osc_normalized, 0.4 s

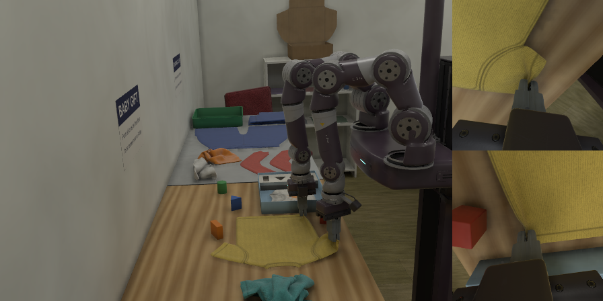R 308 -122 26, -5 -1 -100, 100 0 -5, 2. L 244 106 43, -3 1 -100, -92 -40 2, 3. Base. Camera 527 1400 734, 3 -96 -29, -100 -1 -5

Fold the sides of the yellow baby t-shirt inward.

[0.077, -0.003, 0.064, -0.023, 0.101, -0.011, 1.00, 0.164, 0.000, 0.162, 0.007, 0.041, -0.239, 1.00, 0.000, 0.000, 0.000]
